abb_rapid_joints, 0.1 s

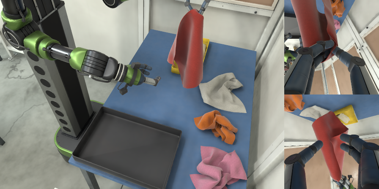R joints 9 -20 116 40 -40 -156, 484 -125 287, 39 76 -52, -89 46 0, 36, tips 0 -27 145, 12 26 147, -12 26 146. L joints -11 9 127 2 -71 -146, 586 63 463, 37 -47 -80, 93 24 29, 0, tips 0 5 146, 12 -4 146, -12 -5 148. Torso joints 825. Base. Camera 678 -722 892, -24 61 -75, 93 37 0
T_ROB_R: MoveAbsJ [9.2,-19.5,116.4,40.1,-40.4,-155.8], vmax, fine, tool0;
T_ROB_R: g_MoveTo 36.0;
T_ROB_R: Set_thumb [0.0,-27.3,145.4];
T_ROB_R: Set_index [11.5,25.9,146.7];
T_ROB_R: Set_middle [-11.5,25.8,146.5];
T_ROB_L: MoveAbsJ [-11.0,9.3,126.7,2.2,-71.4,-146.2], vmax, fine, tool0;
T_ROB_L: g_MoveTo 0.0;
T_ROB_L: Set_thumb [0.0,4.9,146.2];
T_ROB_L: Set_index [11.5,-3.5,146.1];
T_ROB_L: Set_middle [-11.5,-5.0,147.9];
Set_torso [825.1];
Set_base [0.0,0.0,0.0];

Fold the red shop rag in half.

T_ROB_R: MoveAbsJ [8.3,-18.5,115.9,40.6,-40.7,-155.6], vmax, fine, tool0;
T_ROB_R: g_MoveTo 36.7;
T_ROB_R: Set_thumb [0.0,-27.7,145.1];
T_ROB_R: Set_index [11.5,26.3,146.7];
T_ROB_R: Set_middle [-11.5,26.0,146.7];
T_ROB_L: MoveAbsJ [-8.2,10.9,124.6,10.6,-71.7,-152.7], vmax, fine, tool0;
T_ROB_L: Set_thumb [0.0,-19.4,131.2];
T_ROB_L: Set_index [11.5,12.8,137.8];
T_ROB_L: Set_middle [-11.5,16.4,136.2];
Set_base [-0.1,-0.2,0.0];
